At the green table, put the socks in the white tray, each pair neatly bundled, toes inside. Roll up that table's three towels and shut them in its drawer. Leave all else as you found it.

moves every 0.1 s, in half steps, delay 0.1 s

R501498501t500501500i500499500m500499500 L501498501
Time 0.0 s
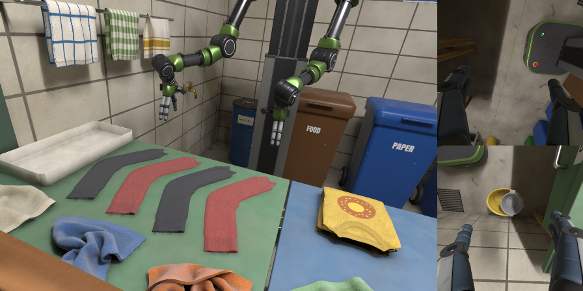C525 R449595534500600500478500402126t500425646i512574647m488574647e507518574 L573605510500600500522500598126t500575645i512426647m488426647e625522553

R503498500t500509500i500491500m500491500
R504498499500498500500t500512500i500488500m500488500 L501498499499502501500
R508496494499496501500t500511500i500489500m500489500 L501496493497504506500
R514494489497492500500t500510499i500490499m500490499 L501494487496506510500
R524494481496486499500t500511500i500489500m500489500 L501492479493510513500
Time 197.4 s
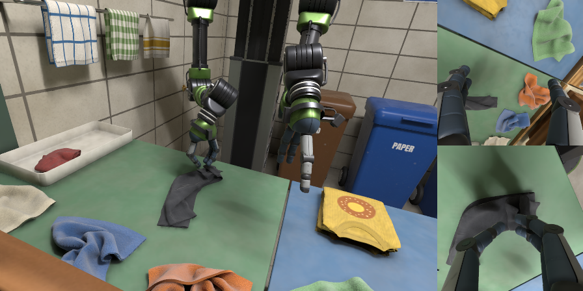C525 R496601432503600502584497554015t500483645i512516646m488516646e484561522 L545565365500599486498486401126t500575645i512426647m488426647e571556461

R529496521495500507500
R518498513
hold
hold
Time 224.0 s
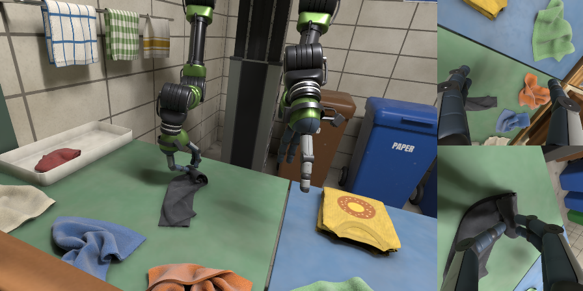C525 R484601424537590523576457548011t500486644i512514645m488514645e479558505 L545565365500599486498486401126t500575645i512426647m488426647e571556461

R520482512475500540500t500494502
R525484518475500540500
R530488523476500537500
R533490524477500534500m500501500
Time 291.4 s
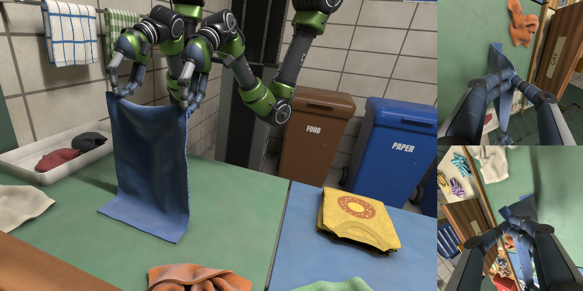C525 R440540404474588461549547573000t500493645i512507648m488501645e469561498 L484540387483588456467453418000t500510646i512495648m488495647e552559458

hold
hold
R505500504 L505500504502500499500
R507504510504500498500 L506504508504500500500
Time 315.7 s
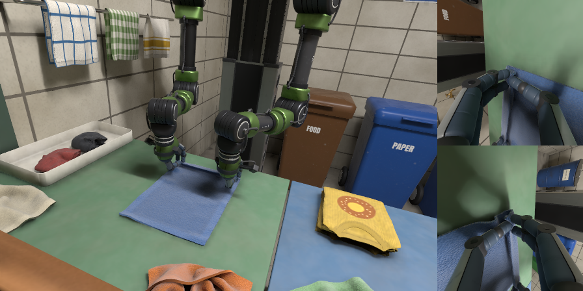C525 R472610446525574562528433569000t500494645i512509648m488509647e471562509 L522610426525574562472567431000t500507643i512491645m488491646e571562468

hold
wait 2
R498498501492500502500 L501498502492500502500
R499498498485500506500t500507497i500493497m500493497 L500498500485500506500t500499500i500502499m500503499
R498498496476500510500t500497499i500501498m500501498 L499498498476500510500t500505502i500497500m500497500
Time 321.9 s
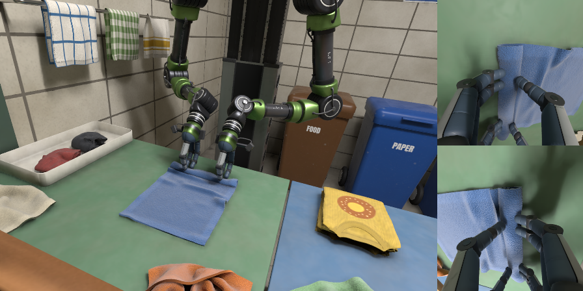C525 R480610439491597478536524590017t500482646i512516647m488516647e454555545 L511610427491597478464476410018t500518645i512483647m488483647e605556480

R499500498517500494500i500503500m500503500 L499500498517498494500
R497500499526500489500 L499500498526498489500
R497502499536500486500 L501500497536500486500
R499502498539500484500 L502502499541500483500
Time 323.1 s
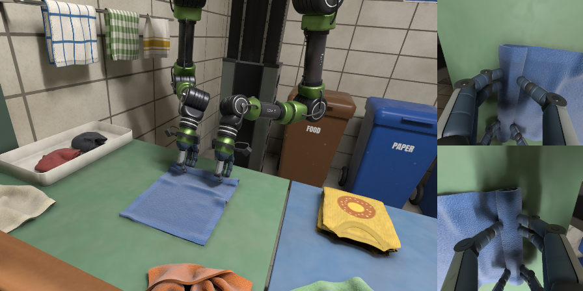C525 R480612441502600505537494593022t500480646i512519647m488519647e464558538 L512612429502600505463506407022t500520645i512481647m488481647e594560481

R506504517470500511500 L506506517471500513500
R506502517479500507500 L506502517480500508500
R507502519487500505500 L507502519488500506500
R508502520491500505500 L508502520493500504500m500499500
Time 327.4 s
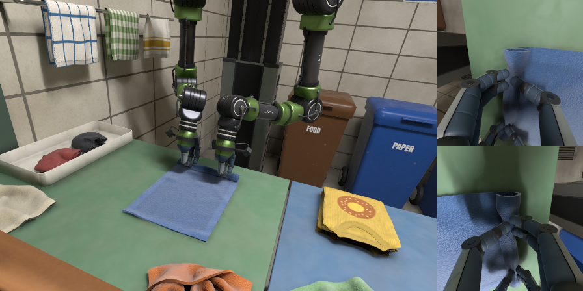C525 R483611447512595529535469588000t500493643i512508645m488509646e467560531 L514611434512595529465531412002t500509643i512490645m488491645e587561479

hold
hold
R499498498504500500500t500506498 L502498499504500498500
R496494497510500497500 L500494496510500497500
R496488493517500494500 L499490494517500494500
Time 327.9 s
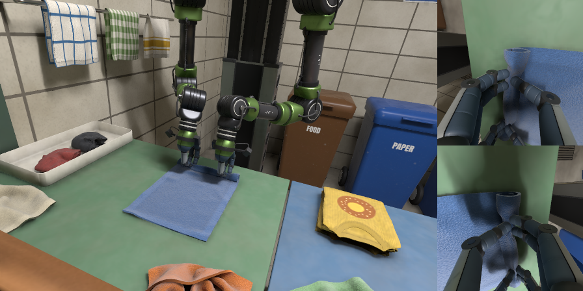C525 R483611447512595530535467588000t500493643i512508645m488509646e468561530 L514611434512595530465533412002t500509643i512490645m488491645e586561479

R495484491522500491500i500494498m500493497 L497486490520500492500
R495484491522500491500t500506497 L498484492522500491500
R497484495519500493500 L498486492519500493500
Rm500493497 L500490496512500494500
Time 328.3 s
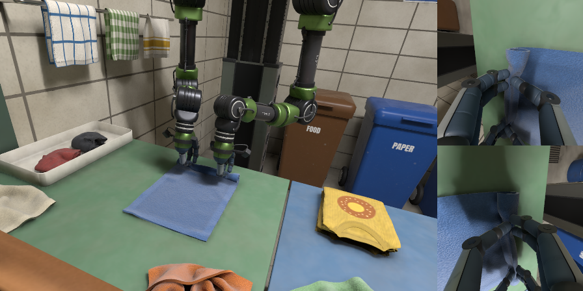C525 R482609445517590541533456583000t500493643i512507646m488509646e470562522 L514609433516590541467544417001t500509643i512491645m488491645e580562475

R498494501
L501496502
R499498503502500499500
hold
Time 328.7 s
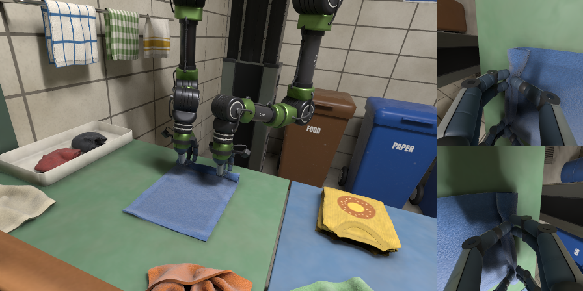C525 R482608446517589543533453582000t500493643i512507646m488509646e470562521 L514608433518588543467547418001t500509643i512491645m488491645e578562474

hold
hold
R498500496508500498500 L501500497508500498500
R498500492517500494500 L498500492517500494500
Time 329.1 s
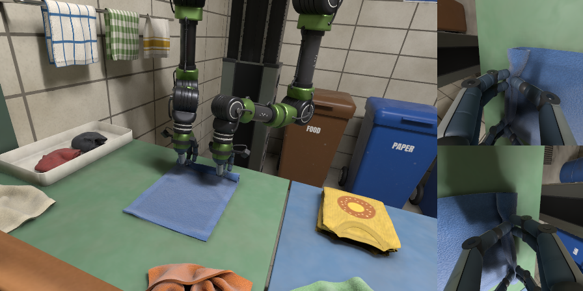C525 R482608445518588544533452582000t500493643i512507646m488509646e470562520 L514608433518588544467547418001t500509643i512491645m488491645e578562474

R494502483530500489500 L494502485530500489500
R491504478539500484500 L491502478539500484500
R487506471543500482500 L490506472543500482500
R488510468543500482500 L488510468543500482500
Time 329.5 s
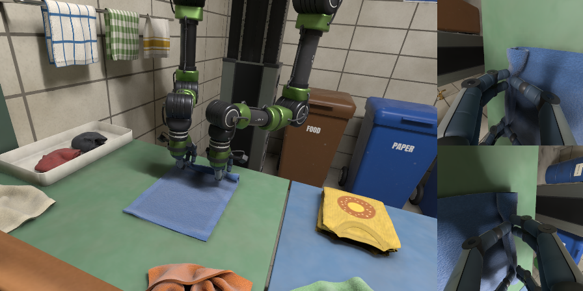C525 R481609443524576560529435571000t500493643i512507646m488509646e471562508 L513609430524577560472564429001t500509643i512491645m488491645e568562466

R487512471536500486500 L489512470537500485500
R490512476528500490500 L492512475528500490500
R493508486517500494500 L494508485517500494500m500506498
L499504494
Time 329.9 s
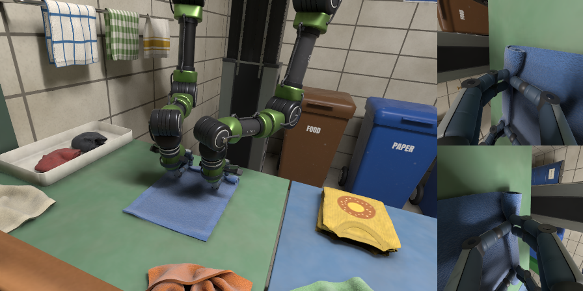C525 R479610438529562573523422558000t500493643i512507646m488509646e470561495 L511610426529562573477578442001t500509643i512491645m488490645e560560457

hold
Li500506498
Lt500494498
hold
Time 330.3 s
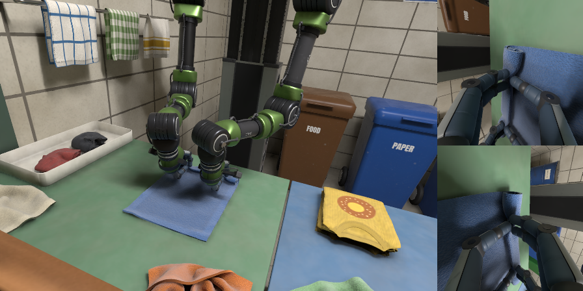C525 R479610438530561573523421557000t500493643i512507646m488509646e470561494 L511610426529562573477579443001t500509643i512491646m488491646e559560456

R500498500495500503500t500505498i500495498m500494497 L500498500495500503500t500495498i500505498m500505498
R500496500487500505500t500499500i500501499m500499499 L500496500487500505500t500501500i500501499m500500499
R501494502478500509500t500492502i500506500m500505500 L501494502478500509500t500506502i500496501m500496501
R501494502470500511500t500490502i500508501m500506500 L501494502472500510500t500508502i500494501m500494501
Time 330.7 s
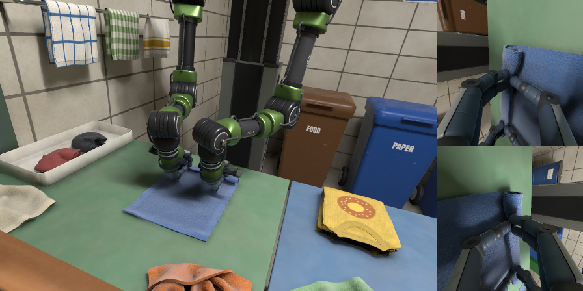C525 R479610438528566569525425561000t500491644i512508645m488510646e470561496 L511610425528566569475575438004t500510644i512490646m488490646e561561458

R501494502469500514500t500491502m500507501 L501494502468500512500t500507502i500494501
R500492500468500512500t500496501m500504501 L500494500468500512500t500504501
R500494500476500510500 L500494500474500511500t500501500
R500496500485498506500
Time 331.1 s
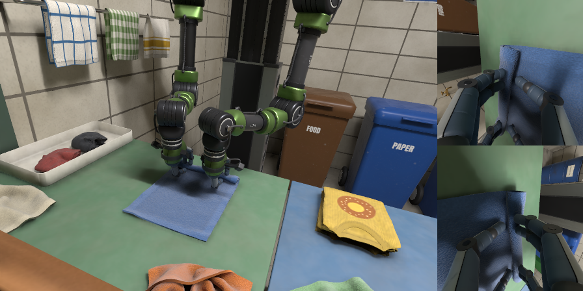C525 R479609437523579557529438573015t500483645i512515647m488516647e471562504 L511610425523579557471562427015t500517646i512484647m488485647e566562464

hold
hold
hold
hold
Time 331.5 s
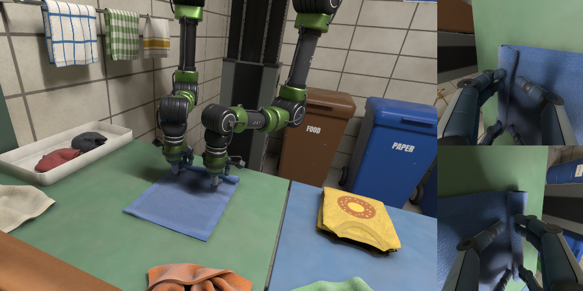C525 R479609437522581555529441575015t500484646i512515647m488516647e471562506 L510610425522581555470559425015t500517645i512484647m488484647e567562465

hold
hold
R502498504
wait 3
R503498505493502504500t500496500i500504500m500504500 L501496506493500504500t500504500i500496500m500496500
R505494509485502506500t500490500i500511500m500510500 L503494510485500506500t500510500i500490500m500490500
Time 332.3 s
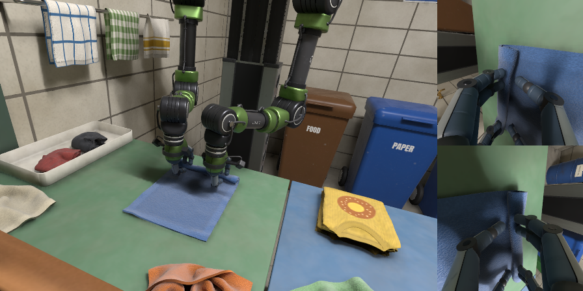C525 R479609437522581555530441575016t500483646i512516647m488516647e471562506 L510610425522581554470559425016t500517645i512484647m488484647e568562465

R506492512474500511500t500490500 L506492515476500510500t500510500
R506490517466500513500 L507490519466500513500
R508490520461500516500 L508490520461500516500
R508492520459500517500 L508492520459500517500
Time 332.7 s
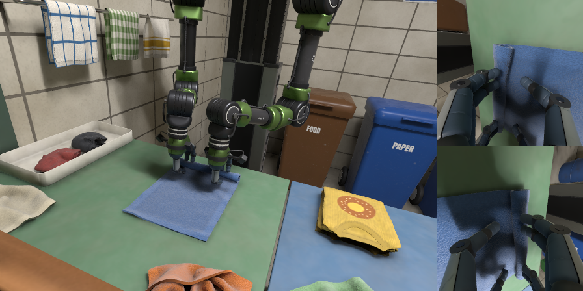C525 R480608439516590540533456584035t500473646i512525647m488525647e470562517 L511609427516590540467544416035t500527645i512475647m488475647e575562472

R507496519459500517500 L508494520459500517500
R507498519459500517500 L509498518459500517500
R507506519459500517500 L509506518457500518500
R507512519456500516500 L507512519457500518500
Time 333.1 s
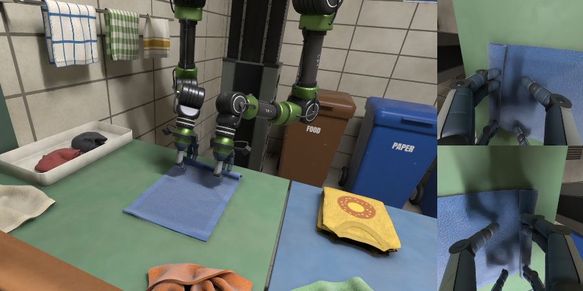C525 R481608442507598519537480591036t500473646i512526647m488526647e467560531 L512609429508598518464520409036t500527645i512474647m488475647e588561479

R506518517456500516500 L506518517457500518500
R505520513458500515500 L505520513459500517500
R503516510464500514500 L505518509464500514500
R503512505472498510500 L503514505472500512500
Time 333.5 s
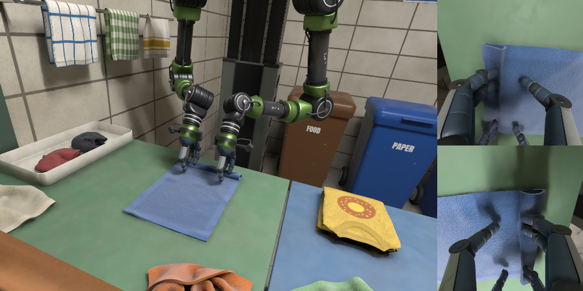C525 R481611443498600496538505593035t500473646i512525646m488526647e459556543 L513611431498600496463495407035t500527645i512474647m488475646e600558481

hold
Lm500499500
R499508498496500502500i500502501
Lm500499501
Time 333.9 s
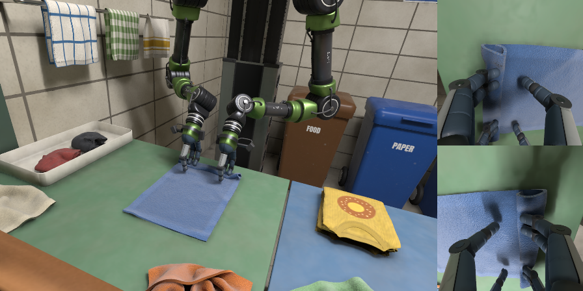C525 R482611443496599488536513592035t500473646i512524646m488525646e456555545 L513611431495599489463488408035t500527645i512475646m488475646e604557481

Rm500501500
Ri500503501 Li500498501m500499501
Rt500505500i500497501m500496501 Lt500495500i500504501m500504501
Ri500496501m500496501 L501510497497500499500
Rt500505500 Li500504500
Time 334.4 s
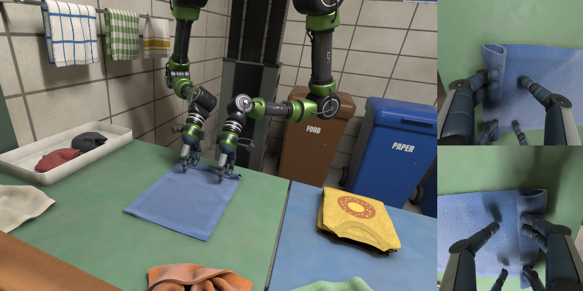C525 R482611443495599488536513592031t500475646i512523646m488524646e456555545 L513611431495599489463488408032t500525645i512477646m488476646e604557481

R497506499498500501500t500505500i500496500m500496500 L502510495496500500500t500495500i500504500m500505500
R496506497496500502500t500505500i500496500m500496500 Lt500495500i500504500m500504500
Rt500505500i500496500m500496500 L502508495496500502500i500503501m500504500
R495508496496502502500t500505500i500496501m500496501 L500508496496500502500t500495500i500503501m500503501
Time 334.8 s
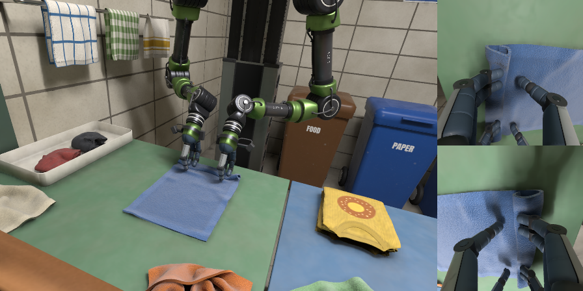C525 R482611443495599486536514592020t500481646i512518646m488519646e456555545 L513612431495599487463486408020t500519645i512483646m488482646e604557481

R496506497496502502500t500505500i500497501m500497501 L500508496496500500500t500495500i500503501m500503501
R496506497496502502500t500505500i500497501m500497501 L500508496496500500500i500503501m500503501
R496506497497500504500t500505500i500496501m500496501 L500508496t500495500i500503501m500503501
Rt500505500i500496501m500496501 Lt500495500i500503501m500503501
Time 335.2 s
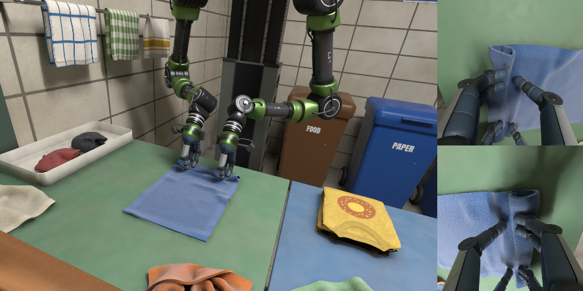C525 R481612443495599484537517592010t500487646i512513646m488514646e455555546 L512612430494599484463483409010t500514645i512488646m488487646e605556480

Rt500506500i500496500m500495500 Lt500495500i500503501m500503501
Rt500506500i500495500m500495500 L501508497500498500500t500495500i500503501m500503501
Rt500506500i500495500m500495500 Lt500495500i500504501m500504501
Rt500506499i500496500m500496500 Lt500494500i500504501m500504501
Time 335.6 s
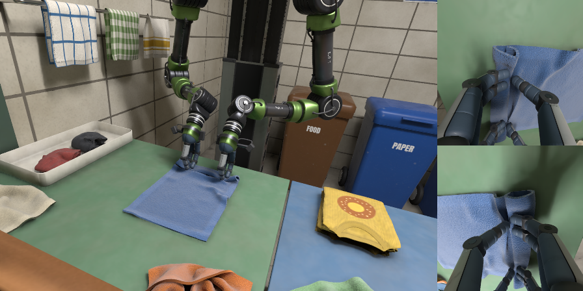C525 R481612442493598483536518592000t500493646i512507646m488508646e455555546 L512612430493598484463482409001t500509646i512492646m488491646e605556480

Ri500496500m500496500 Lt500494499i500505500m500505500
R500506500t500505499i500495500m500496500 L504508498i500505500m500505500
Rm500496500 Lt500499499i500505500m500506500
Ri500495500m500495500 Lm500506500
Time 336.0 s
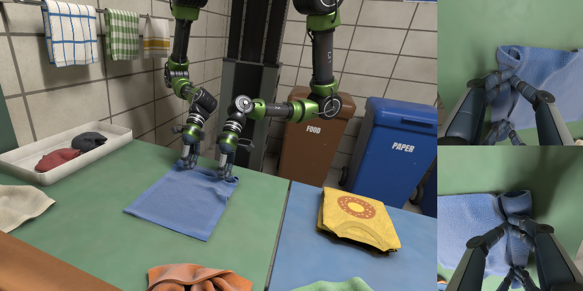C525 R481612442493598483536518592000t500495647i512504647m488505647e455554546 L512611430493598484464482409000t500507646i512496647m488494647e605556480

Rt500506497i500497498m500497499 Lt500493497i500504498m500504498
Rt500511495i500493497m500494497 Lt500488495i500506496m500506496
R497504499t500512494i500492496m500493496 Lt500485493i500508495m500508495
R497496499505500497500t500503497i500500499m500501499 Lt500486494
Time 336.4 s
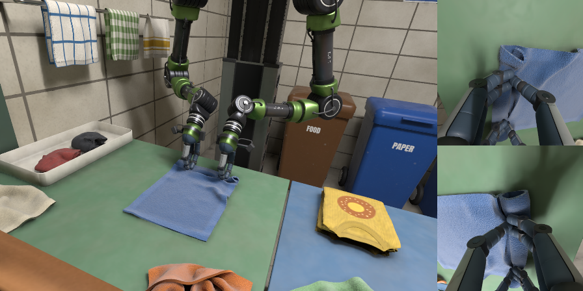C525 R481612442493598483536518592000t500496646i512503647m488503646e455555546 L512612430493598483464482409000t500506646i512498646m488498646e605556480

R499484498507500496500t500486499i500515500m500515500 Li500507497
R499472498512500496500t500477500i500525500m500518500
R499464498512502496500t500475500i500524500m500525501
R503464505t500484500i500517500m500517501
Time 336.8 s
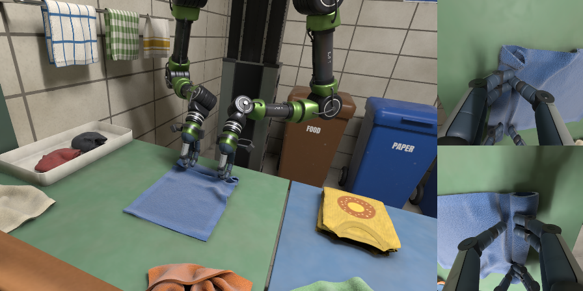C525 R481608442495599488536513592027t500477646i512522647m488519646e457555545 L512612430493598483464482409000t500505645i512498646m488498646e605556480

R505468513502500499500i500507500
R508476520498500501500t500498500m500503500
R510484524495500503500 Lm500507497
R507492519
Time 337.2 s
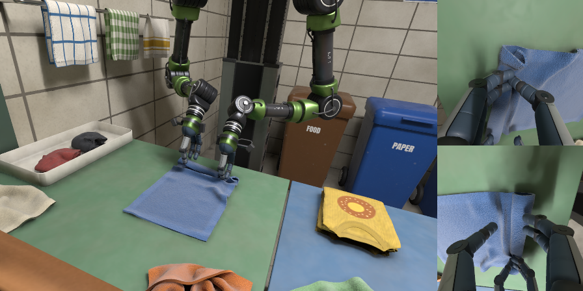C525 R482604445495599488537513592042t500470646i512529647m488529647e455554546 L512612430493598483464482409000t500504645i512498646m488498646e605556480

hold
hold
hold
hold
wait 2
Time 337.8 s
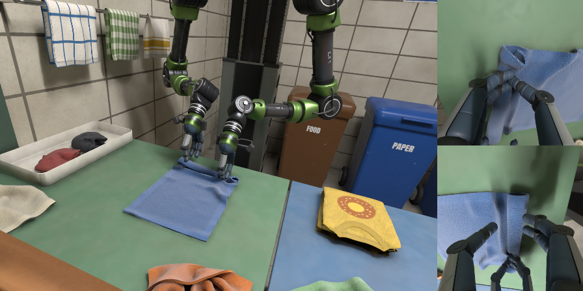C525 R482604446495599487537514592042t500470646i512529647m488529647e453554546 L512612430493598483464482409000t500504645i512498646m488498646e605556480

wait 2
R501506502
R503512505
R506520511502500499500
R506528512504500498500
R505532509
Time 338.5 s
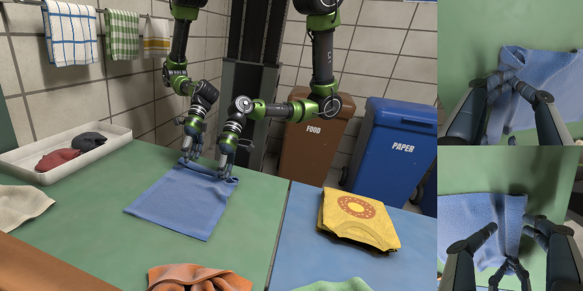C525 R483606447495599488537513592042t500470646i512529647m488529647e452554547 L512612430493598483464482409000t500504645i512498646m488498646e605556480

R503536505505500497500
R502532504
R501526502504500498500
hold
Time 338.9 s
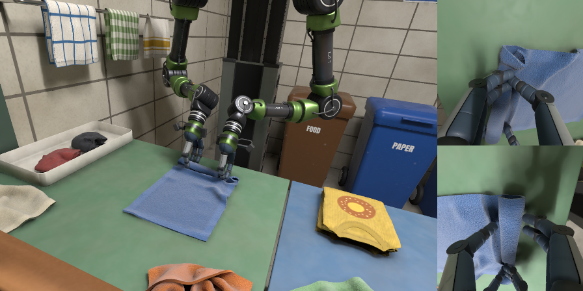C525 R483612448496599490537511592042t500470646i512529647m488529647e453554546 L512612430493598483464482409000t500504645i512498646m488498646e605556480

hold
R500502500
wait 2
Rt500505500i500495500m500495500
hold
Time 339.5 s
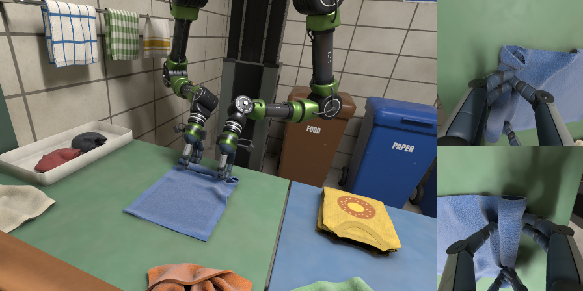C525 R483612448496599490537510592042t500470646i512529647m488529647e453554546 L512612430493598483464482409000t500504645i512498646m488498646e605556480

R500500500498500501500t500505500i500495500m500495500
Rt500505500i500495500m500495500
R499500498496500502500t500505500i500495500m500495500
R499500498496500502500t500505500i500495500m500495500
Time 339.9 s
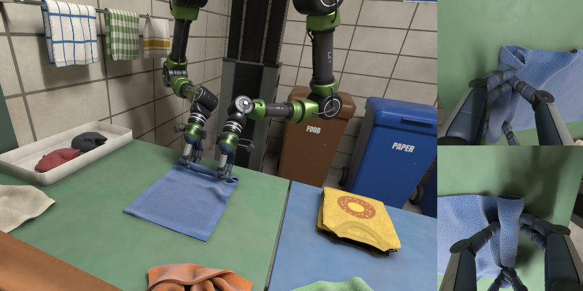C525 R483612448496599490537511592029t500476646i512523647m488523647e453554547 L512612430493598483464482409000t500504645i512498646m488498646e605556480

R501500497496500502500t500505500i500495500m500495500
R501500497496500502500t500505500i500495500m500495500
R499500498495500503500t500505500i500495500m500495500
Rt500505500i500495500m500494500
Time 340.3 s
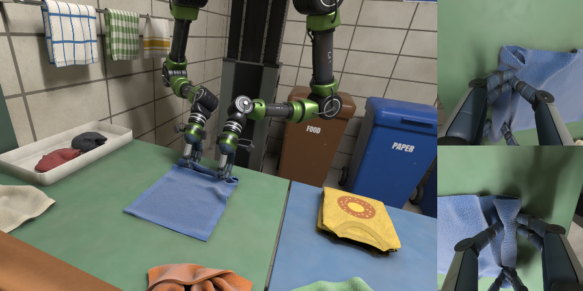C525 R483612448495599488537513592018t500482646i512517647m488517647e452554547 L512612430493598483464482409000t500504645i512498646m488498646e605556480

R500500500t500505500i500495500m500494500
R502500499498500501500t500505500i500495500m500494500
Rt500505500i500495500m500494500
Rt500505500i500495500m500494500
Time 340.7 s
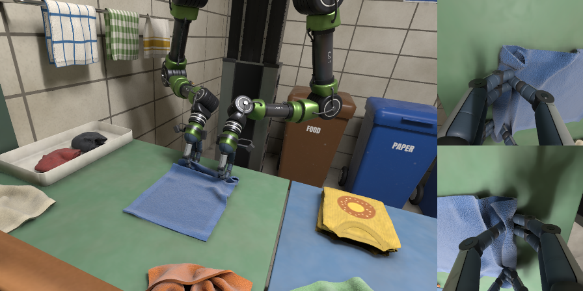C525 R483613447494599486537515592007t500488646i512512647m488511647e451553547 L512612430493598483464482409000t500504645i512498646m488498646e605556480

Rt500506500i500494500m500494500
Rt500506499i500494499m500493499
Rt500502499i500493499m500492499
Ri500493499m500496498
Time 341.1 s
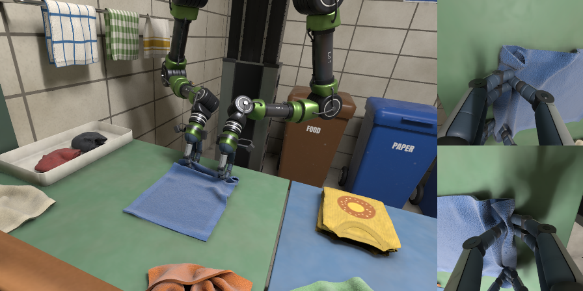C525 R483612447494599486537515592002t500489647i512508647m488508648e451553547 L512612430493598483464482409000t500504645i512498646m488498646e605556480

Ri500493499
Rt500506498i500497499m500494498
Rt500510496i500495497m500491497
R500500500t500514494i500492495m500488495 L504504500t500490495i500506497m500506497
Rt500515493i500490495m500488494 L504496498504500495500t500501498i500496499m500496499
L504486498509500495500t500516500i500481501m500482501
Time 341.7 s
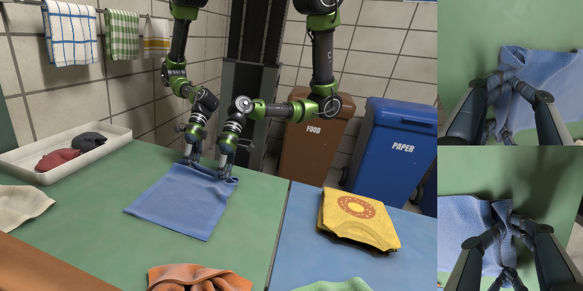C525 R483612447494599486537515592000t500489646i512506647m488506648e451553547 L512612430493598483464482409000t500505645i512498646m488497646e605556480

L501474497511500494500t500525501i500479501m500475501
Rm500488495 L500464500511500494500t500523501i500474501m500475501
L501464506505500497500i500481500m500482500
L505468513i500491500m500493500
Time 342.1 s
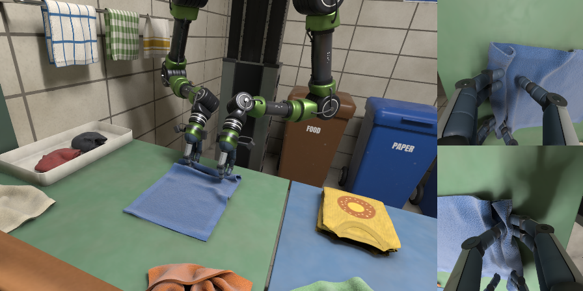C525 R483612447494599486537515592000t500489646i512506647m488506648e451553547 L512608430495599489463488408036t500527646i512475647m488474647e603557481

L508478520498500501500i500498500m500499500
L510484520496500502500
L507492514
L504496507496500502500i500501500m500501500
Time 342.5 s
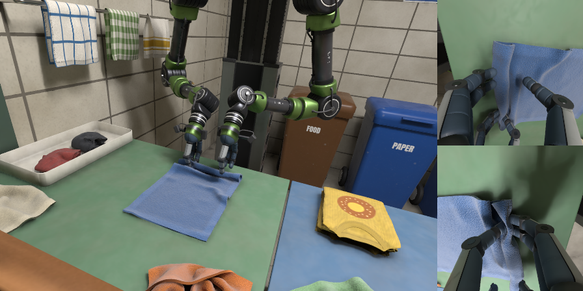C525 R483612447494599486537515592000t500489646i512506647m488506648e451553547 L514604432495599488463487408043t500530645i512470646m488470646e606556480

hold
hold
hold
hold
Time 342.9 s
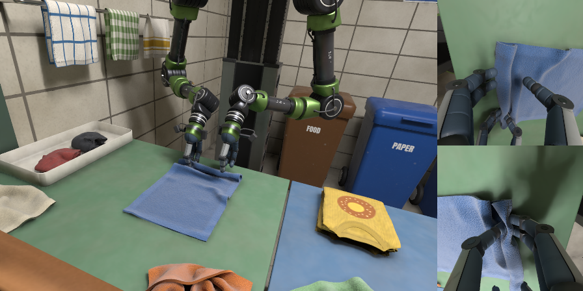C525 R483612447494599486537515592000t500489646i512506647m488506648e451553547 L514604433494599487463486408043t500530645i512471646m488471646e606556480

L501500502
L501502502
L503506505
L505512509502500499500
L505522513
L505528513504500498500
L504534512504500498500
